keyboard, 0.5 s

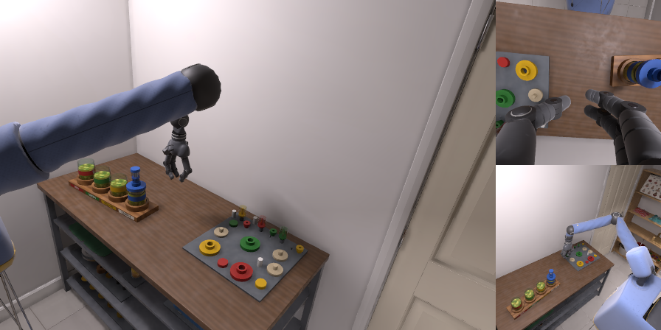R -243 677 1225, -2 100 1, -81 -2 59, 24, tips 0 -25 176, 15 21 177, -15 21 177. Base. Camera 951, 4 44 90, 99 -10 0

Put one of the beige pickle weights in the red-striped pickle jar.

> d111 f35 s23 z4 thumb 0 -8 3 index 0 7 2 middle 0 7 2
